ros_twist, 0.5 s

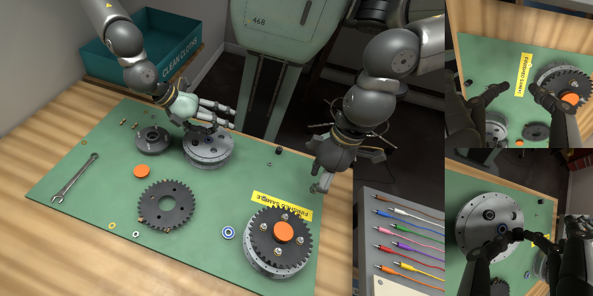R 390 -91 115, -29 64 -71, -10 72 69, 14, tips 0 -18 144, 23 82 144, 0 13 146, -23 80 145. L 464 209 144, -1 0 -100, 100 9 -1, 32, tips 0 26 145, 23 -103 129, 0 -24 146, -23 -100 132. Base. Camera 869 65 626, -64 -15 -76, -34 94 10

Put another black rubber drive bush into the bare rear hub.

right_twist: {linear: {x: -0.036, y: -0.002, z: 0.001}, angular: {x: 0.35, y: -0.82, z: 0.81}}
right_gripper: {position: 0.000}
right_thumb: {thumb_x: 0.000, thumb_y: 0.000, thumb_z: 0.000}
right_index: {index_x: 0.000, index_y: 0.000, index_z: 0.000}
right_middle: {middle_x: 0.000, middle_y: 0.000, middle_z: 0.000}
right_ring: {ring_x: 0.000, ring_y: 0.000, ring_z: 0.000}
left_twist: {linear: {x: 0.000, y: 0.000, z: 0.000}, angular: {x: 0.00, y: 0.00, z: 0.00}}
left_gripper: {position: 0.032}
left_thumb: {thumb_x: 0.000, thumb_y: 0.000, thumb_z: 0.000}
left_index: {index_x: 0.000, index_y: 0.000, index_z: 0.000}
left_middle: {middle_x: 0.000, middle_y: 0.000, middle_z: 0.000}
left_ring: {ring_x: 0.000, ring_y: 0.000, ring_z: 0.000}
cmd_vel: {linear: {x: 0.000, y: 0.000}, angular: {z: 0.000}}
